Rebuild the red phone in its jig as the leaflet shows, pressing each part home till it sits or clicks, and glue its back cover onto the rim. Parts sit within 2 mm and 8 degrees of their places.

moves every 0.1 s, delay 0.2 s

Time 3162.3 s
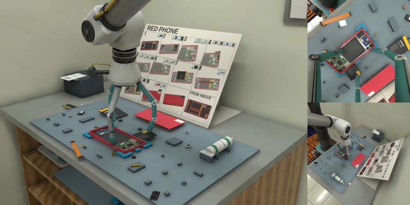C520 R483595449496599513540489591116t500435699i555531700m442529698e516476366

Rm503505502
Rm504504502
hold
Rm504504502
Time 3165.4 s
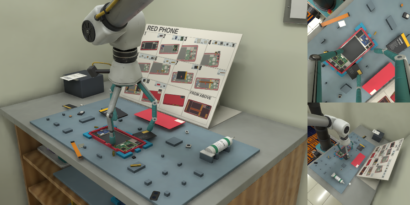C520 R483594448496599515545488589115t500436700i555531700m445532699e517476363

R496509501499494501500
Rt500501500m500500501
R497510500500496502500
R498510500
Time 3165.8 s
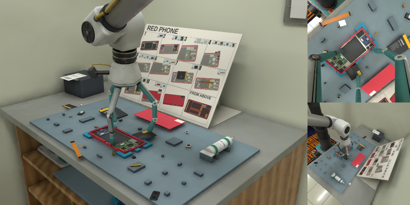C520 R483595448496599514542489590116t500435700i555531700m442531698e517477365

Rm503502502
hold
Rm504503503
Rm504502502
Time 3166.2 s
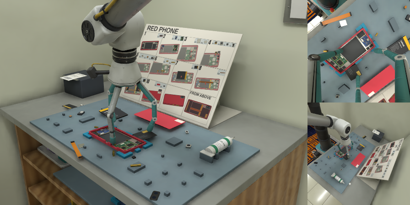C520 R483595449496599513540490591117t500435699i555531700m442531698e516476366

hold
Rm504501502
Rt500502501
hold
hold
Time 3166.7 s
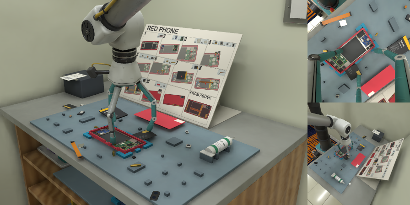C520 R483595449496599513540490591116t500435699i555531700m444532699e516476366

hold
Rt500502500
Rt500503500
Rm503500501
Rm503499501
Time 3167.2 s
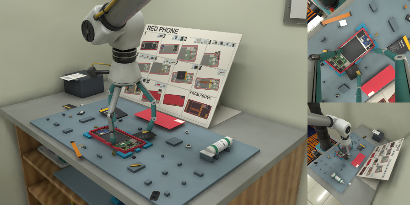C520 R483595449496599513540490591116t500435699i555531700m445533700e516476366

R498509498501500502500
R499504497501503502500
R500499497501505501500t500502501
R500498497502505502500m501497501
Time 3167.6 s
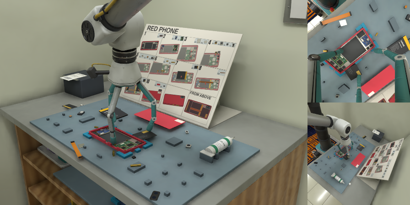C520 R483595449496599513540489591115t500436699i555531700m445533699e516476366

hold
R498499498501501501500t500499500m498497500
Rm498498500
R498500500t500498500
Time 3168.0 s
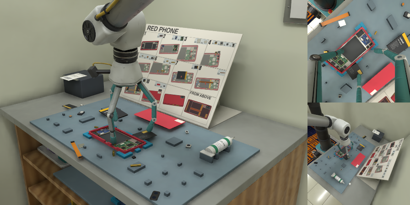C520 R483594448496599515545489589112t500438700i555531700m447532700e517477364

Rm498500500
R498501500
R498505500
R498510500m498501499
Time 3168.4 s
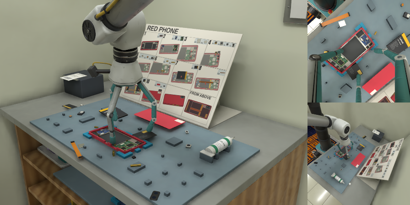C520 R483594448496599514545489589114t500436700i555531700m446531700e517476364

R497510500500497500500
R496511501500494501500
Rt500501500m498502501
Rm500503501
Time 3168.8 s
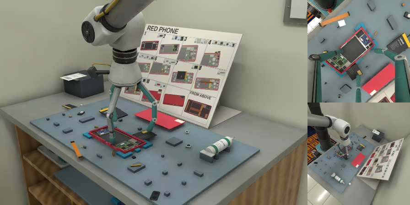C520 R483595448496599514543489589115t500436700i555531700m444530699e517477364

Rt500501500
Rm503505502
hold
Rm503504502
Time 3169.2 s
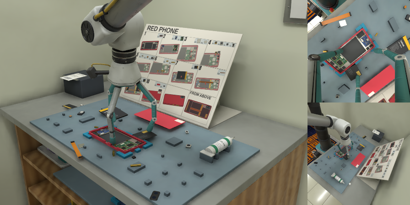C520 R483595449496599513540489591116t500435699i555531700m442530698e516477366

Rm503505502
Rm503504502
Rm503503502
Rm504503502
